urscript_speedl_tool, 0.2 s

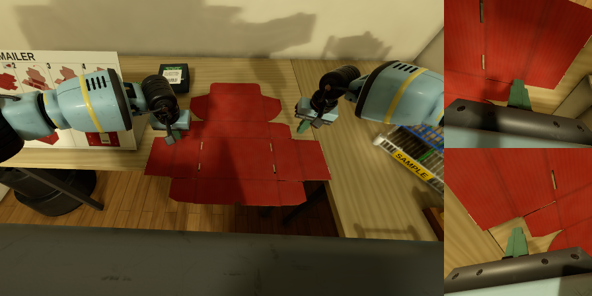R 278 500 422, -10 99 8, -97 -12 21, 0. L -150 498 393, 0 98 19, -100 0 3, 0. Base. Head 2 56. Camera 1334, 0 83 56, 100 0 0

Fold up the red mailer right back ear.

speedl(in_tool([-0.031, -0.017, -0.014, -0.50, 0.39, 0.88]), a=5) # right
rq_move(254) # right
speedl(in_tool([0.187, -0.144, -0.030, 0.01, 0.03, 0.00]), a=5) # left
rq_move(255) # left
set_base([0.000, 0.000, 0.00])
set_head([0.00, 0.00])
